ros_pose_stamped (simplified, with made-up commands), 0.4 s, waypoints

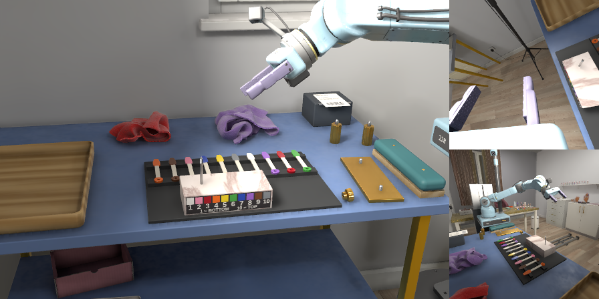R 784 271 300, 82 7 -58, -9 -97 -24, 72. Camera 960 1059 547, -16 -90 -41, -99 17 1
pose: {position: {x: 0.7836, y: 0.2708, z: 0.3001}, orientation: {x: -0.882, y: 0.095, z: -0.452, w: 0.088}}
gripper: {position: 0.0720}

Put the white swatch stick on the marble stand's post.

pose: {position: {x: 0.7640, y: 0.2902, z: 0.2843}, orientation: {x: -0.904, y: -0.091, z: -0.413, w: -0.056}}
